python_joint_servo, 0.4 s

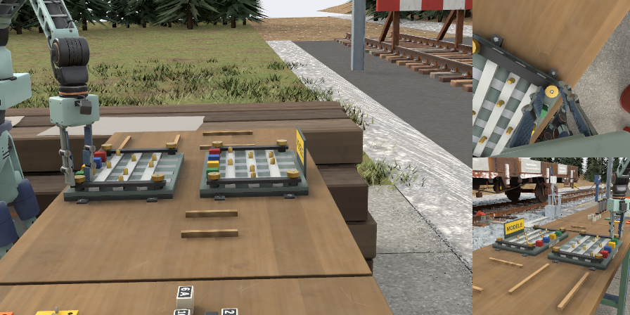R joints 50 60 -7 67 7 53 -13, 395 -511 61, -1 -1 -100, -70 -71 2, 37. Torso joints 441. Base. Camera 742 -1950 439, 1 97 -24, 100 -2 -2
arm.servo_j([0.875, 1.052, -0.125, 1.174, 0.117, 0.921, -0.231])
arm.gripper.move(0.037)
torso.move(0.441)
base.move(0.000, 0.000, 0.000)

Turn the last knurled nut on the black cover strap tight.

arm.servo_j([0.985, 1.055, 0.080, 1.169, -0.109, 0.928, -1.065])
